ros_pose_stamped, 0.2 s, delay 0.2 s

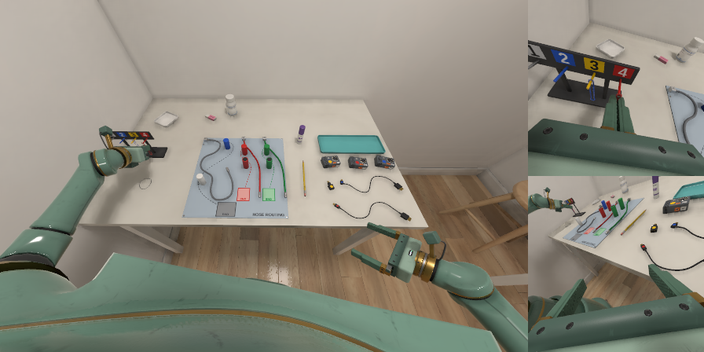R 323 -260 58, 45 78 -44, 81 -56 -18, 110. L 523 556 88, 81 14 -57, 17 -99 0, 1. Base. Camera 135 12 602, 55 10 -83, 18 -98 0
right_pose: {position: {x: 0.3227, y: -0.2595, z: 0.0584}, orientation: {x: -0.772, y: -0.351, z: -0.429, w: 0.309}}
right_gripper: {position: 0.1100}
left_pose: {position: {x: 0.5233, y: 0.5563, z: 0.0879}, orientation: {x: -0.882, y: -0.076, z: -0.463, w: 0.040}}
left_gripper: {position: 0.0014}
base: {forward: 0.0000, left: 0.0000, turn_left: 0.000}

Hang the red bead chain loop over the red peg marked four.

right_pose: {position: {x: 0.3228, y: -0.2596, z: 0.0583}, orientation: {x: -0.772, y: -0.351, z: -0.430, w: 0.309}}
left_pose: {position: {x: 0.5380, y: 0.5588, z: 0.0843}, orientation: {x: -0.882, y: -0.076, z: -0.463, w: 0.041}}
left_gripper: {position: 0.0000}
base: {forward: -0.0001, left: -0.0002, turn_left: 0.000}
